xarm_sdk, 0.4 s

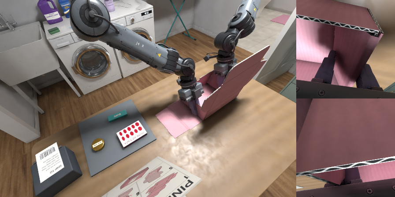R 421 -85 881, 53 2 -85, -3 100 0, 7. L 386 123 901, 33 3 -94, -6 100 1, 40. Base. Camera 658 -411 1418, -60 26 -76, 49 87 -9
right.set_servo_cartesian([421.2, -85.3, 880.6, 180.0, 32.0, -178.2])
right.set_gripper_position(60)
left.set_servo_cartesian([385.7, 122.9, 901.4, 179.6, 19.1, -176.6])
left.set_gripper_position(363)
base.move(0.0, 0.0, 0.0)

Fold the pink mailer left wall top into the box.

right.set_servo_cartesian([419.1, -85.6, 872.6, 180.1, 31.5, -177.9])
right.set_gripper_position(0)
left.set_servo_cartesian([379.5, 134.3, 889.9, 179.9, 29.9, -176.8])
left.set_gripper_position(0)
base.move(0.1, 0.0, 0.0)
